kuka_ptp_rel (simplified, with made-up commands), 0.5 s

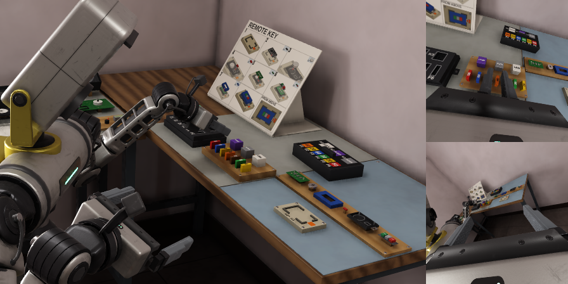R joints 26 48 36 121 -57 89 7, 327 -263 289, 38 91 -15, 83 -41 -37, 110. L joints -20 45 61 123 -141 80 18, 335 611 106, 68 51 -53, 60 -80 0, 18. Torso joints 220. Base. Camera 502 -1175 792, -10 92 -37, 99 13 7

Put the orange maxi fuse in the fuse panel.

L: PTP_REL {A1 0.21, A2 -0.78, A3 -2.40, A4 -0.80, A5 -1.73, A6 -2.10, A7 0.42}
